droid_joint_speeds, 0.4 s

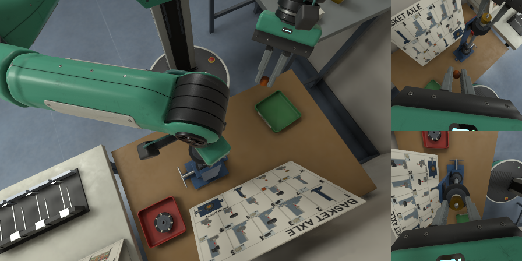R joints 103 25 -95 82 -79 93 131, 654 -104 357, 0 -1 -100, -96 -27 1, 37. L joints 90 41 -73 117 -100 77 32, 570 77 397, 39 -39 -84, -71 -71 0, 17. Torso joints 626. Base. Camera 757 -125 812, -30 4 -95, 34 94 -7

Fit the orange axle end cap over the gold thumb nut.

[-0.08, 0.00, 0.12, -0.01, -0.09, 0.08, -2.00, 0.66, 0.00, 0.00, 0.00, 0.00, 0.00, 0.00, 0.00, 0.92, 0.000, 0.000, 0.000, 0.000]
